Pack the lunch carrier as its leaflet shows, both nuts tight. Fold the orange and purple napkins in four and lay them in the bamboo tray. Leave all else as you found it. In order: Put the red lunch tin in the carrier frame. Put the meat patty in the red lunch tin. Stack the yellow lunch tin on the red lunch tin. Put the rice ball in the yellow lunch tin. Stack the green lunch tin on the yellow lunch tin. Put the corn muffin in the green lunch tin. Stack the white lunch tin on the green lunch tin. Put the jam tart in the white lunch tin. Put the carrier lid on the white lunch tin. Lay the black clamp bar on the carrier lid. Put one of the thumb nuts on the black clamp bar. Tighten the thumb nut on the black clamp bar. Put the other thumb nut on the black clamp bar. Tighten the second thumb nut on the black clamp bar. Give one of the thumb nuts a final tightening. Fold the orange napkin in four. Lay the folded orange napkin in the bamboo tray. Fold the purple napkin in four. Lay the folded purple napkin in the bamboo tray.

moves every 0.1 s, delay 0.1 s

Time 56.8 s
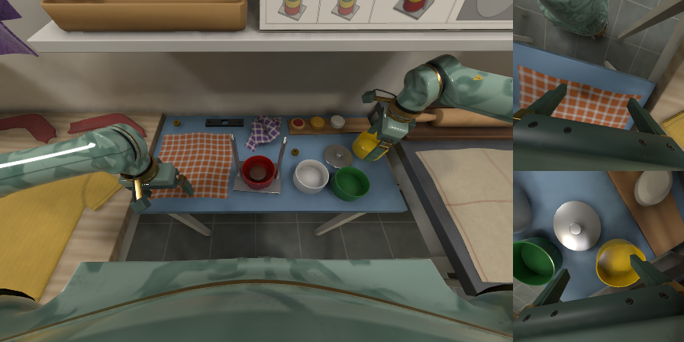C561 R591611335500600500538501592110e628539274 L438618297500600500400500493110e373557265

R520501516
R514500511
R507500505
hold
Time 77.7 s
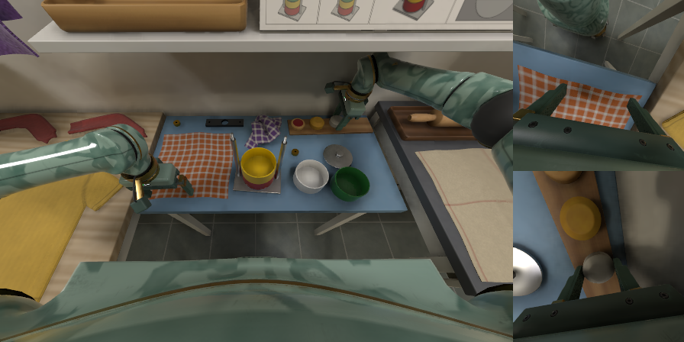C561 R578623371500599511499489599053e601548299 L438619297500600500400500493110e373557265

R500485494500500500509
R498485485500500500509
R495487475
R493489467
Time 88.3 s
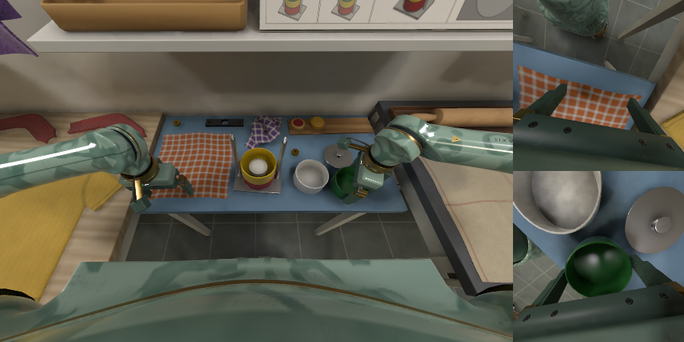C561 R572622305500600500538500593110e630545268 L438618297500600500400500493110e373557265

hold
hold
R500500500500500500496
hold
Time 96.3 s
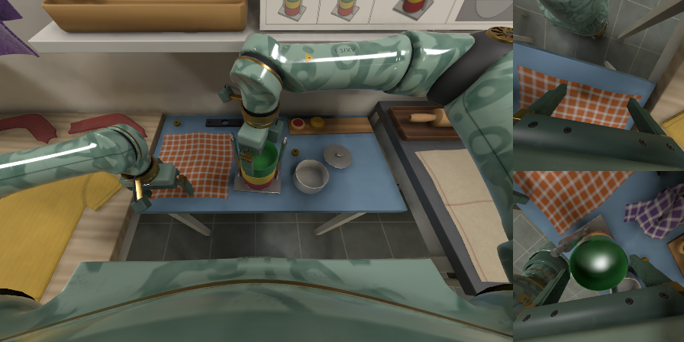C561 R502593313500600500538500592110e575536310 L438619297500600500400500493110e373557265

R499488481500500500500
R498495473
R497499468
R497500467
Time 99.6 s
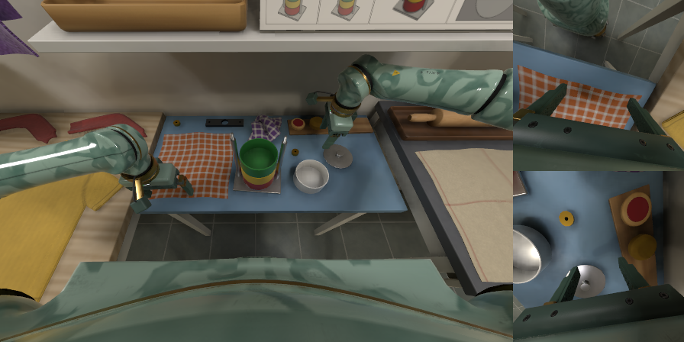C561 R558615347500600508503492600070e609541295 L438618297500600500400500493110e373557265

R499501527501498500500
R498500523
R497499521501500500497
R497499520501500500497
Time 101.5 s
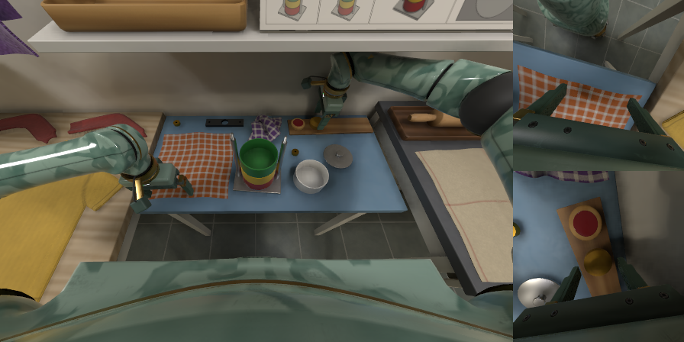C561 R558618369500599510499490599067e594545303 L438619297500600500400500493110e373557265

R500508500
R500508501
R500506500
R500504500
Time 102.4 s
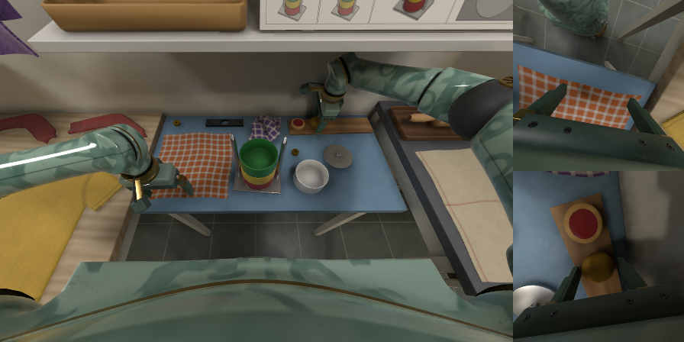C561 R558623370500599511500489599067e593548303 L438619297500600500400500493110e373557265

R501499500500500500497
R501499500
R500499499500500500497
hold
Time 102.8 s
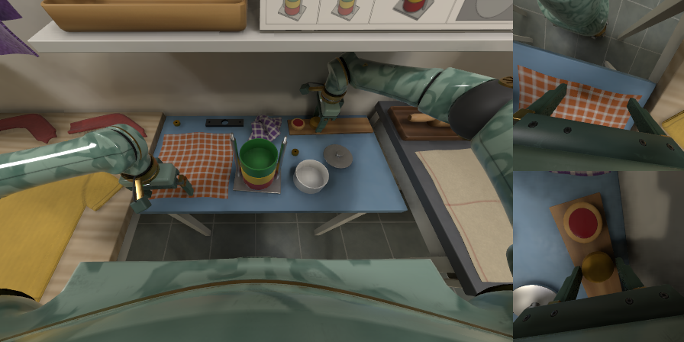C561 R558623370500599511500489599061e593548303 L438619297500600500400500493110e373557265

R500499500500500500497
hold
R500500500500500500497
hold
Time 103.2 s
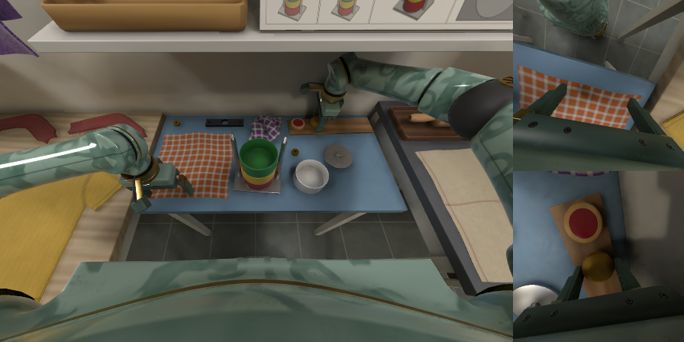C561 R558623370500599511500489599054e593548303 L438619297500600500400500493110e373557265

hold
hold
R500500499500500500497
R500500499500500500496
R500500499500500500509
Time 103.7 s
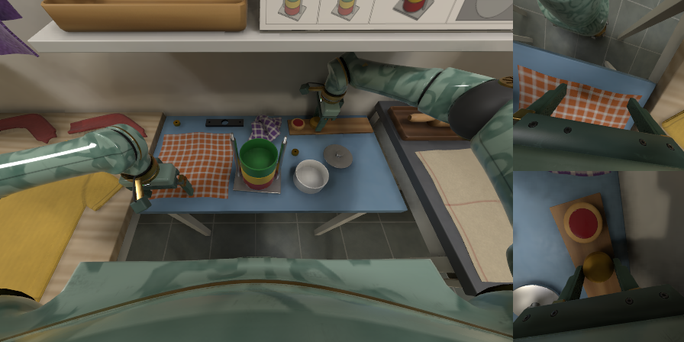C561 R558623370500599511500489599051e593548303 L438619297500600500400500493110e373557265

R500500499500500500497
R500499500500500500496
R500499500500500500509
R500499500500500500497
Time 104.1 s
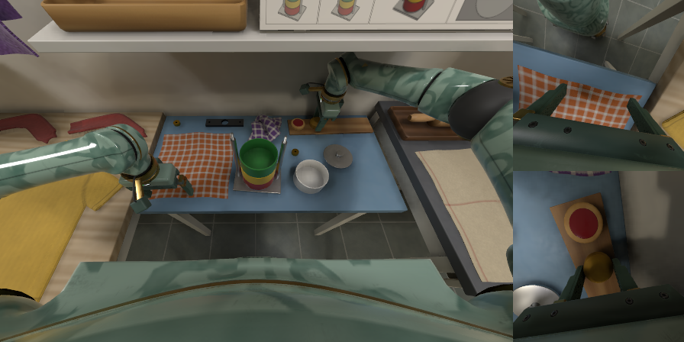C561 R558623370500599511499489599049e593548303 L438619297500600500400500493110e373557265

hold
hold
R500496499500500500496
R500492498500500500509
R500489497500500500497
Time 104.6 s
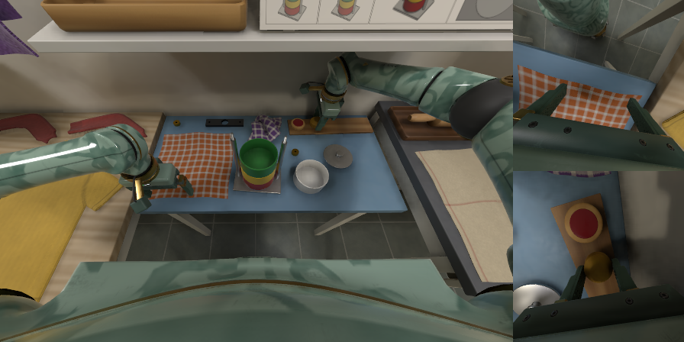C561 R558622369500599511499489599048e593547303 L438619297500600500400500493110e373557265

R500487494500500500496
R500487483500500500509
R500489472500500501509
R500492466
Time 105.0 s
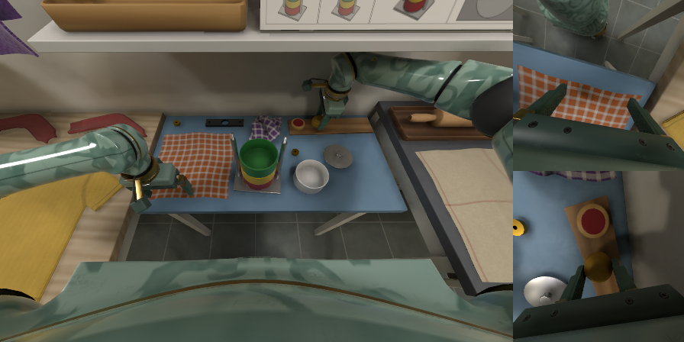C561 R558618366500599511500489599047e597544302 L438619297500600500400500493110e373557265

R499493462499500500500
R496493458497503500500
R494492454496506500500
R492491452495507500500
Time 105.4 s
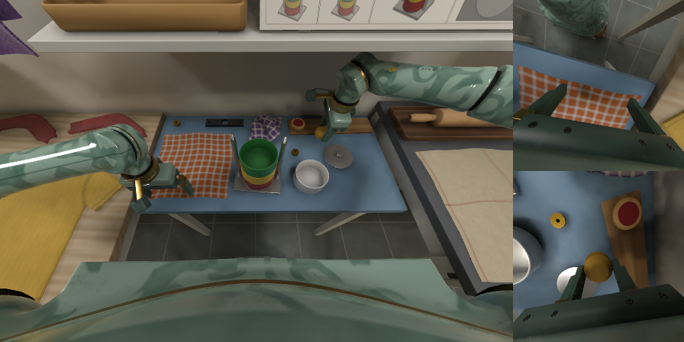C561 R557614347500600509503491600048e608541295 L438619297500600500400500493110e373557265

R491490451494508501500
R488487453495507501500
R485483455496506501500
R483479458497505500500
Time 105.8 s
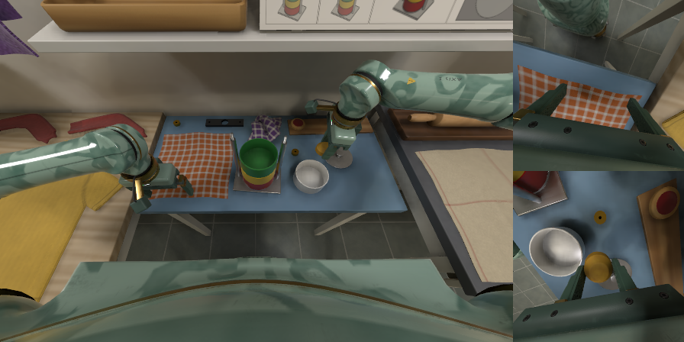C561 R552609326500600503513497599047e614539290 L438619297500600500400500493110e373557265

R481475461498503500500
R480474462498502500500
R478475463498502500500
R473479467498502500500
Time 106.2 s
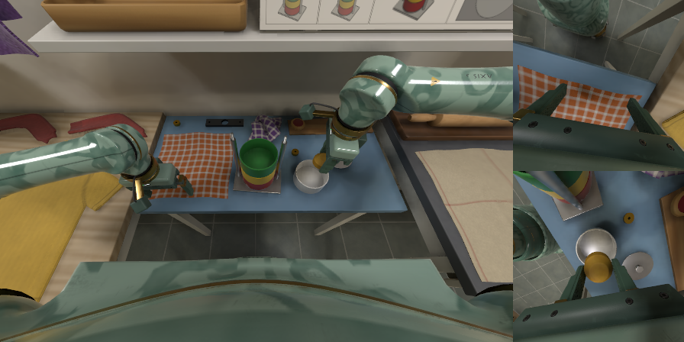C561 R544598309500600501518499598047e615535290 L438619297500600500400500493110e373557265

R468483473
R464486477
R463487478
R463488480
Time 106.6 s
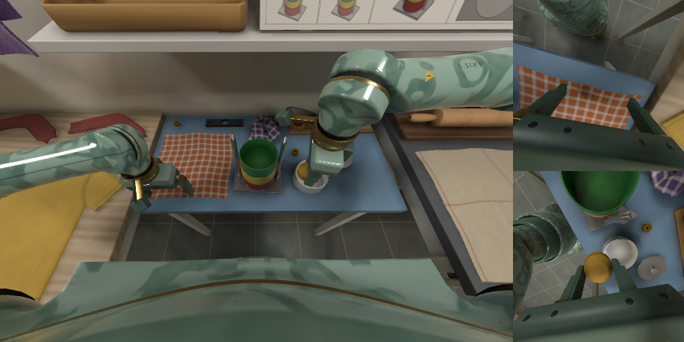C561 R530591297500600500520500598047e604533298 L438619297500600500400500493110e373557265

R463490484
R463494489
R463497495e462504514
R466498503e467504510
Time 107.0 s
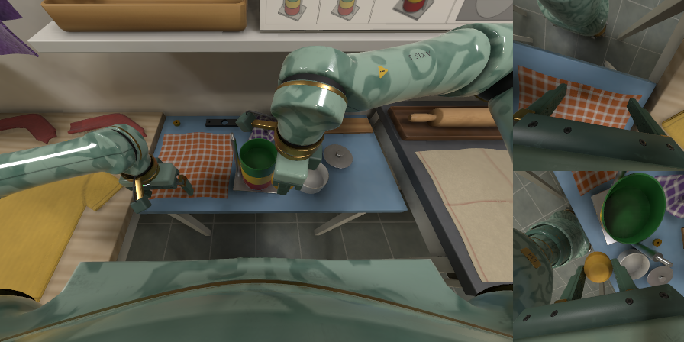C561 R514587292501600500520500598047e586531307 L438619297500600500400500493110e373557265

R471499511
R480499518
R488499524
R495499527
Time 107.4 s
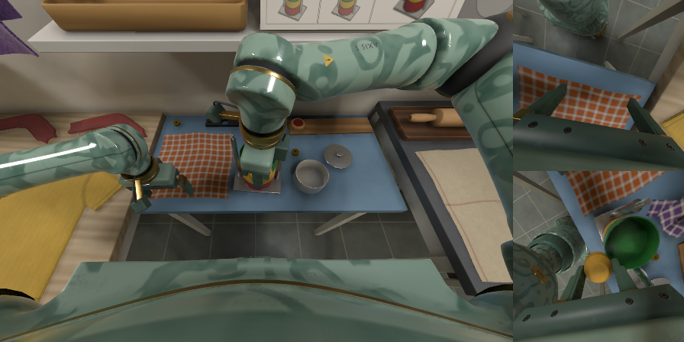C561 R503587296501600499520500598047e574532310 L438618297500600500400500493110e373557265

R500500527
R503501526
R503502525
R502508518
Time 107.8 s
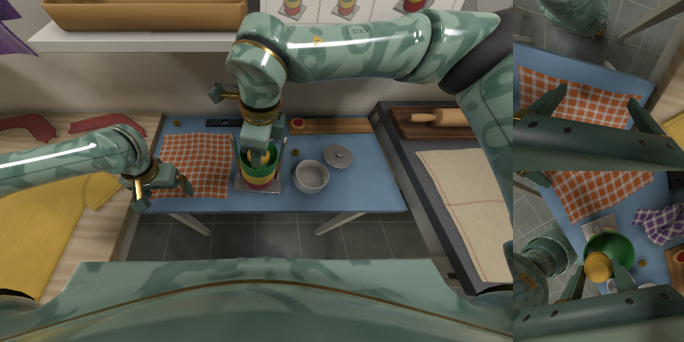C561 R502587309500600499520501598047e575531310 L438618297500600500400500493110e373557265

R501515509
R500518503
R500518500
R500513499
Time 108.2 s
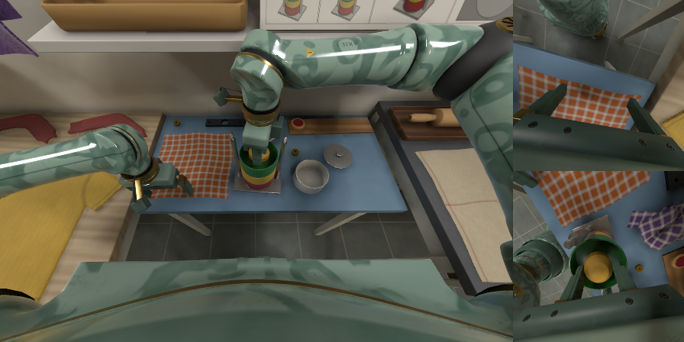C561 R503593313500600500520500598047e575534310 L438618297500600500400500493110e373557265

R500508499
R500506499
R500506499
R500505500
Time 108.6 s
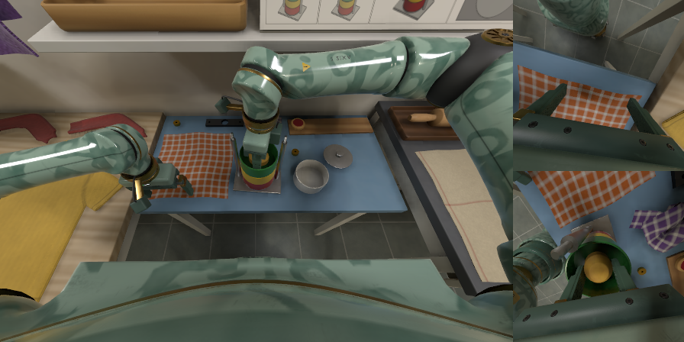C561 R503598313500600500520500598047e575536310 L438618297500600500400500493110e373557265

R500503500
hold
hold
hold
R500499499500500500510
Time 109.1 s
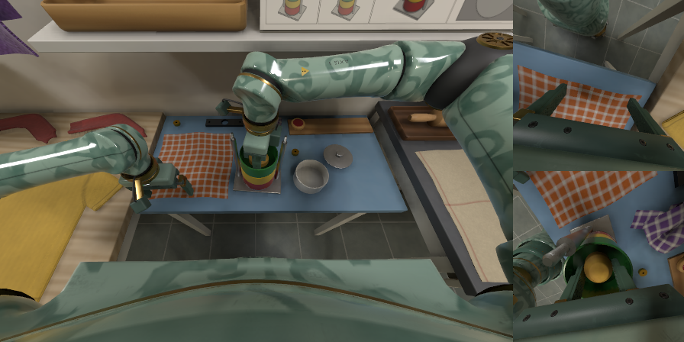C561 R503600313500600500520500598047e575537310 L438618297500600500400500493110e373557265

hold
hold
R500500500
hold
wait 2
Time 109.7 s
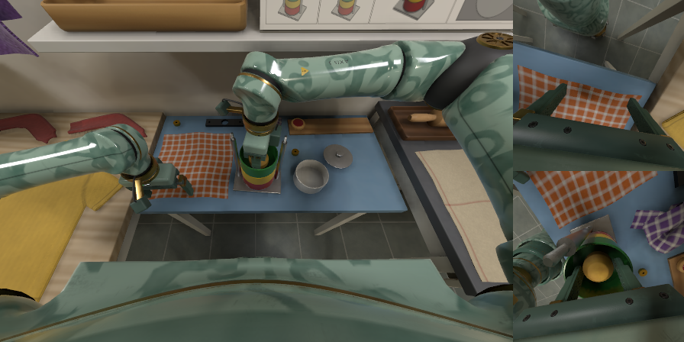C561 R502600313500600500520500598057e574537310 L438618297500600500400500493110e373557265

hold
R500497499
R500492499
R500487500
R500482500
R500480496
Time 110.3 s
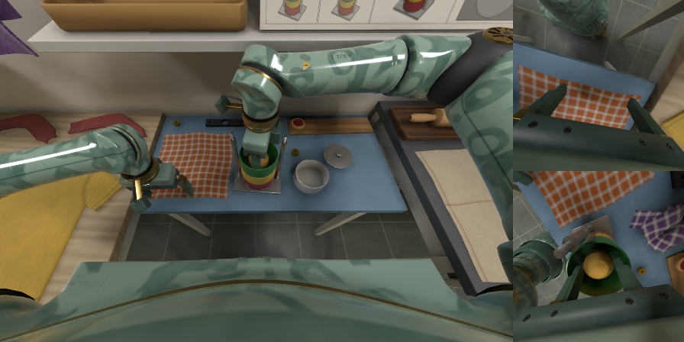C561 R502596313500600500520500598057e575536310 L438618297500600500400500493110e373557265

R500482489
R498487480
R498494472e498503500
R497498467
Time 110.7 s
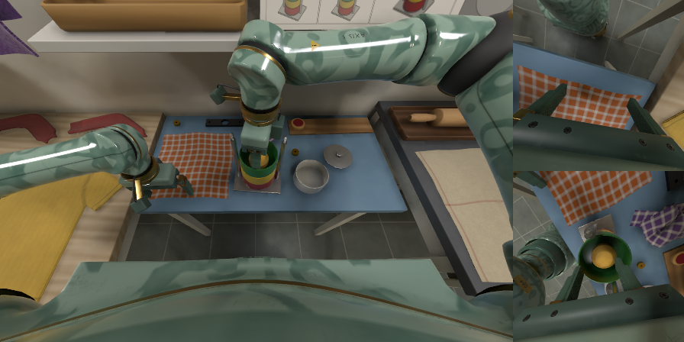C561 R502589310500600500520500598057e574531310 L438618297500600500400500493110e373557265

R497500465
R498501469
R498500477
R499500486
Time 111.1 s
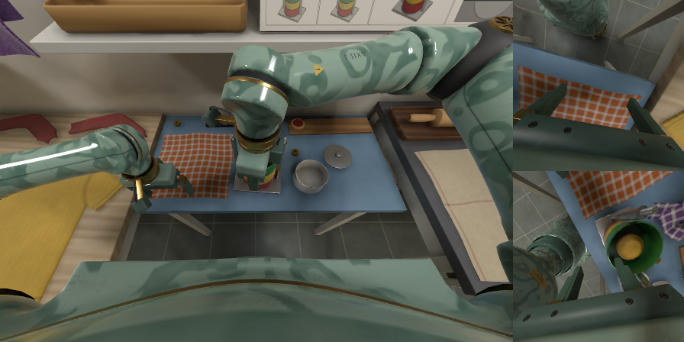C561 R501589295500600500520500598057e572534310 L438619297500600500400500493110e373557265

R500500494
hold
hold
R509500497500500501540
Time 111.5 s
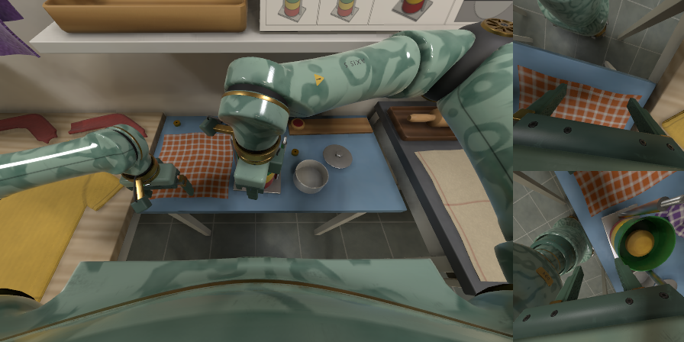C561 R501589291500600500520500598057e570534311 L438619297500600500400500493110e373557265

R519502494500501501540
R531504495500503500540
R539506498500506499517
R542508501500508499500
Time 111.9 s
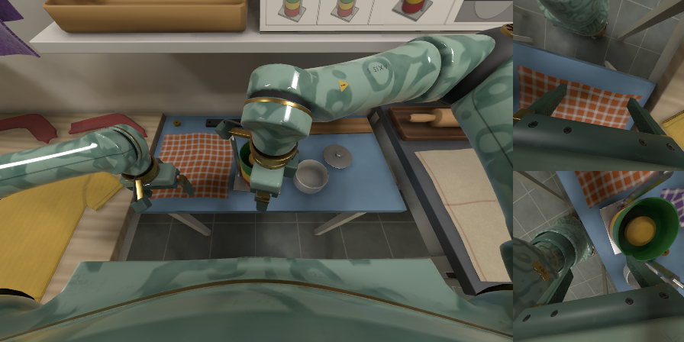C561 R507590290499600500521500598098e579535309 L438619297500600500400500493110e373557265

R543510504500509500500
R542512512500509500500
R541513520500508499500
R539515524500508499500
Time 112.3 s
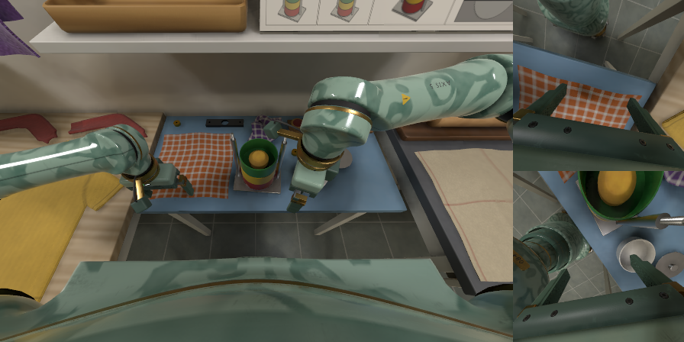C561 R525594291499600500533500594110e600537301 L438619297500600500400500493110e373557265

R536516525500508500500
R525518523500505500500
R513520520501502499500
R504521517501501499500
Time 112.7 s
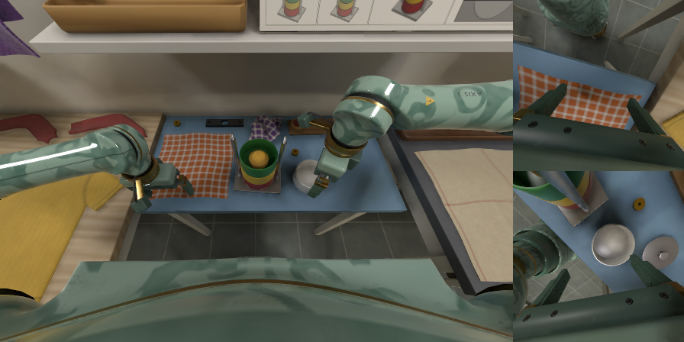C561 R542602303499600499544501590110e613540291 L438619297500600500400500493110e373557265

R499520516
R499516512
R499511508
R499505505
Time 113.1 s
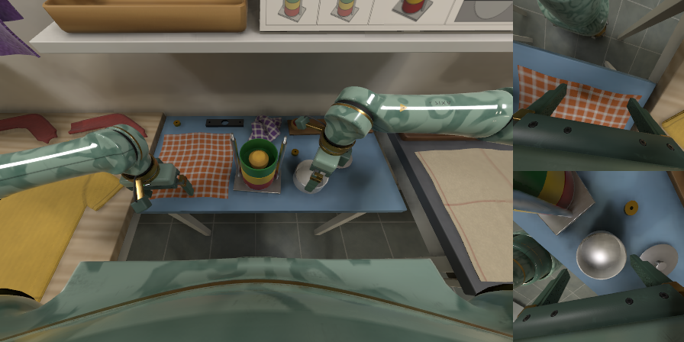C561 R543611310500600500545500589110e612544292 L438619297500600500400500493110e373557265

hold
hold
hold
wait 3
R500503499
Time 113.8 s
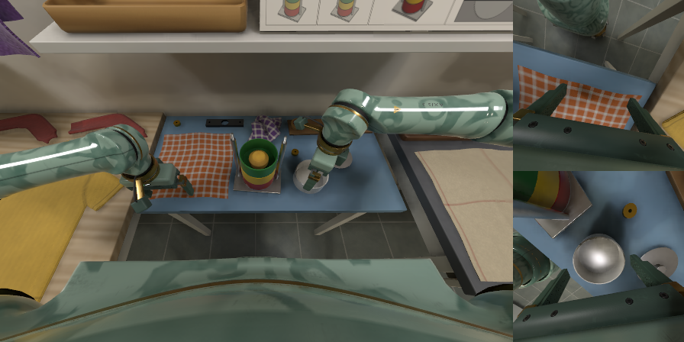C561 R543613311500600500545500589110e612544292 L438619297500600500400500493110e373557265

R500507499
R500511500
R501513500
R501514500
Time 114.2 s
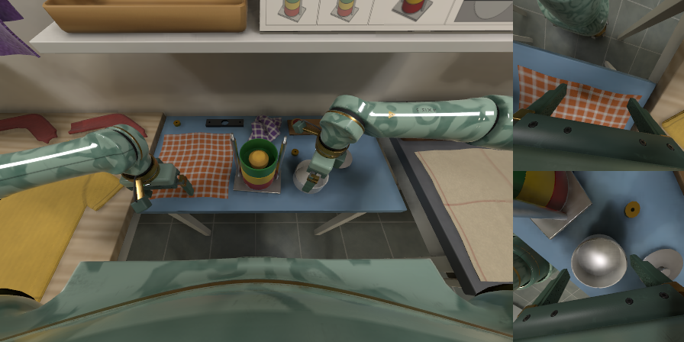C561 R543616311500600500545500589110e611546292 L438619297500600500400500493110e373557265

R500514499
R500511500
R500508500
hold
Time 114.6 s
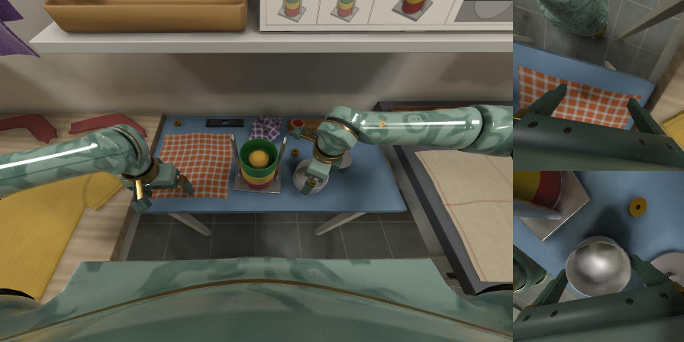C561 R543622311500600500545500589110e611549292 L438619297500600500400500493110e373557265

hold
hold
R500499500500500500496
hold
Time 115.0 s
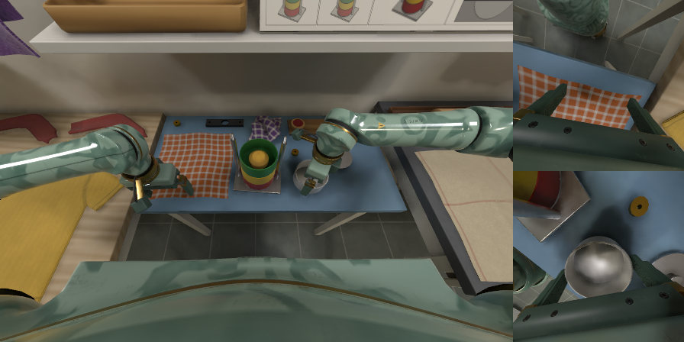C561 R543623311500600500545500589110e611550292 L438619297500600500400500493110e373557265

R500500500500500500496
R500500499
R500500499500500500496
hold
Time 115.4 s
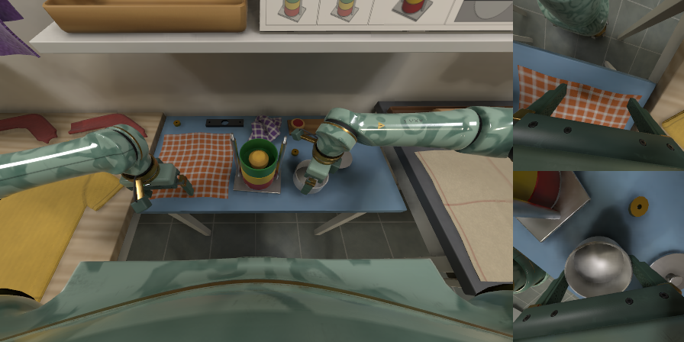C561 R543623311500600500545500589100e611550292 L438619297500600500400500493110e373557265

R500499500500500500496
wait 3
R500495499
R501490498
R501484497
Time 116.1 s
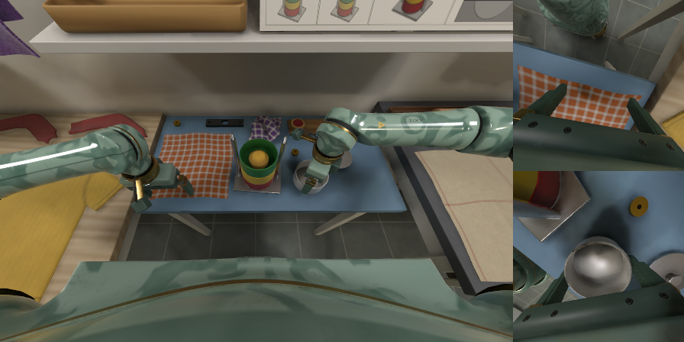C561 R543622311500600500545500589100e611549292 L438619297500600500400500493110e373557265

R501479496500500499500
R500473491500499499500
R499468485500498500500
R498465480500498500500
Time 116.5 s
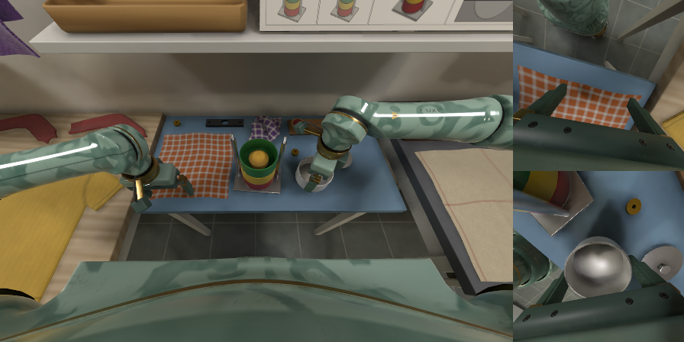C561 R543613309500600500544500590100e612545291 L438619297500600500400500493110e373557265

R496464477499498500500
R488467478499494500500
R479471480500491500500
R471474481500489500500
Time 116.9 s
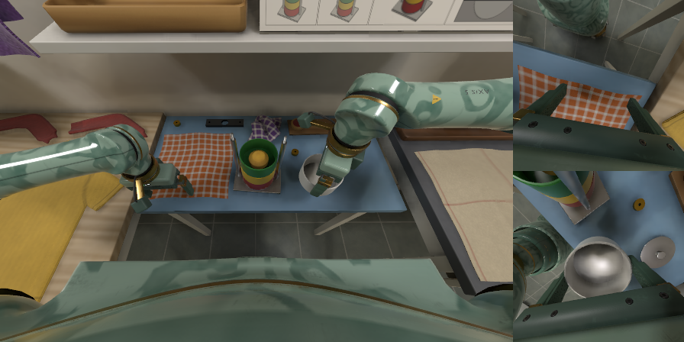C561 R541598300500600500539500592100e612537292 L438619297500600500400500493110e373557265

R468477482499488500500
R467478483499487500500
R466479485500487500500
R464485489500489500500
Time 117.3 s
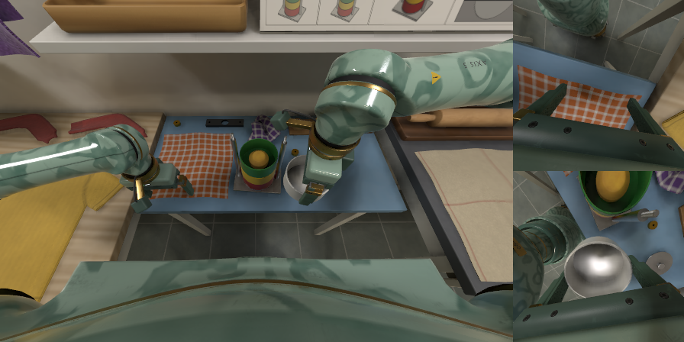C561 R527587292500600500522500598100e599531301 L438619297500600500400500493110e373557265

R463492494500491500500
R463496498499492501500
R465498502500492501500
R473499509
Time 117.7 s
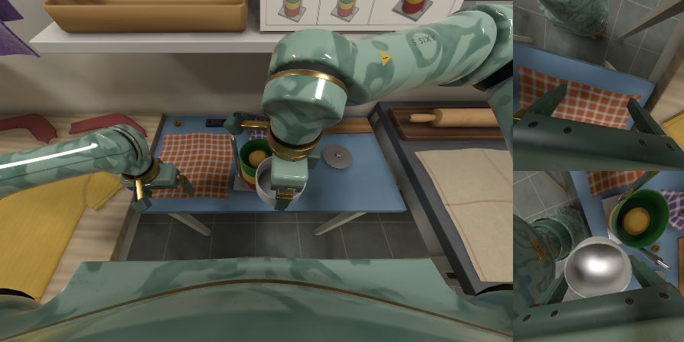C561 R513583289501600500508500600100e581528308 L438619297500600500400500493110e373557265

R482499515
R489500514
R493500511
hold
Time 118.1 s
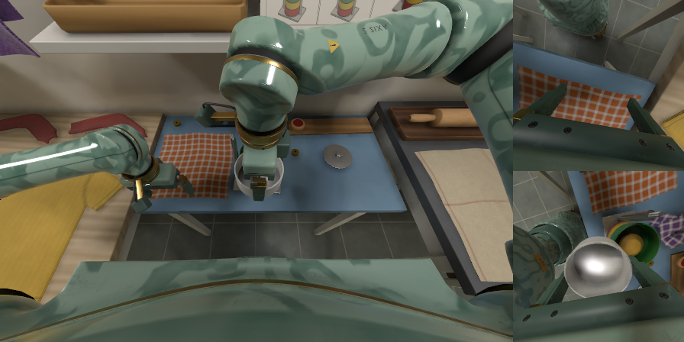C561 R502583294501600500503500600100e572527310 L438619297500600500400500493110e373557265

R499499501
hold
hold
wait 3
R501500503500499500500
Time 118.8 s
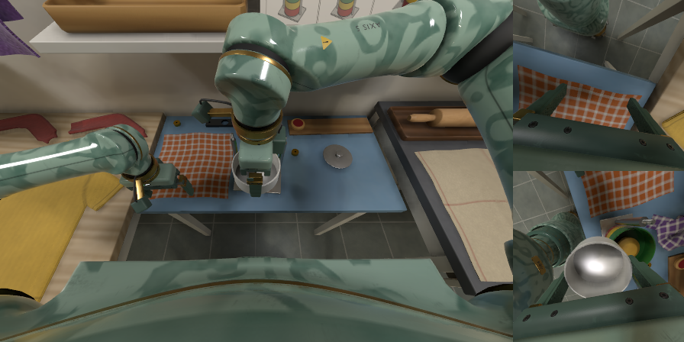C561 R501583296500600500503500600100e572527310 L438619297500600500400500493110e373557265

R501500507
R501499512
R502499515
R502499517
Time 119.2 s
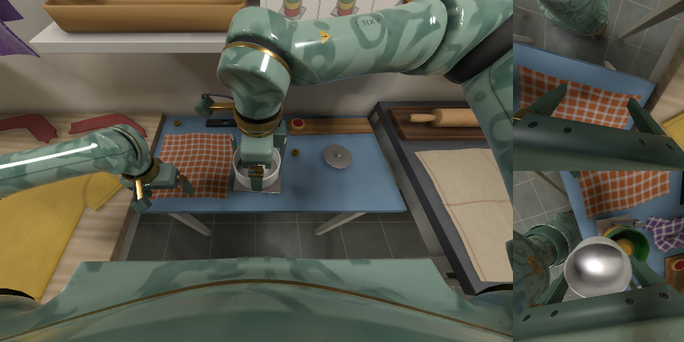C561 R501583300500600500502500600100e573527310 L438619297500600500400500493110e373557265

R502499519
R502499520e503503500
R501500520e503502500
R501501517e502501500
